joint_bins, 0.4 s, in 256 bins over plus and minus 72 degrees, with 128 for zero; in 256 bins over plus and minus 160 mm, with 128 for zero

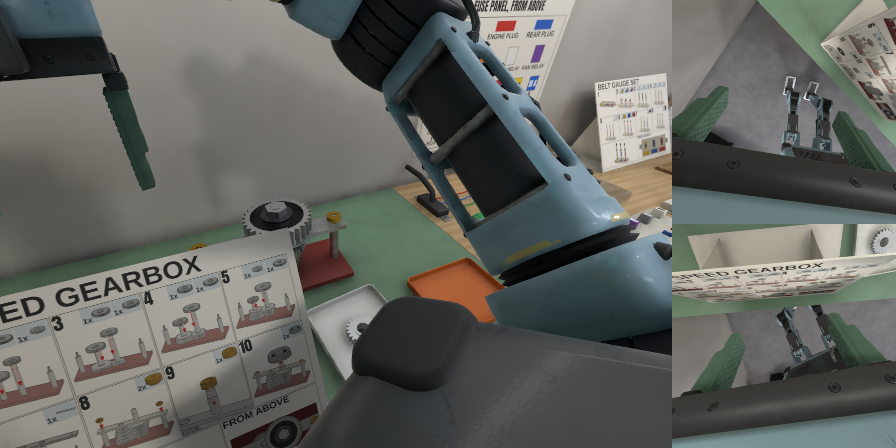R joints 149 27 -87 88 -53 108 -90, 433 -117 380, -9 4 -100, -37 -93 -1, 87. L joints 5 144 44 95 141 -94 37, 425 261 398, 0 0 -100, 0 -100 0, 110. Torso joints 427. Base. Head -54 36. Camera 154 -70 492, 48 -65 -58, -81 -59 0

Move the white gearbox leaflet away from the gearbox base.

125 126 112 113 141 121 183 123 128 128 128 128 128 128 128 255 128 128 128 128 128 128
